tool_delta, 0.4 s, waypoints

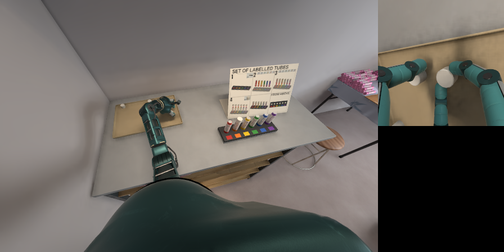R -117 610 575, 23 87 44, -40 50 -77, 35, tips 0 -32 153, 19 11 155, -20 12 155. Base. Head -18 53. Camera 641, 0 80 59, 100 0 0

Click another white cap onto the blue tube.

R523483485500500500485t500499500i489494495m512493495
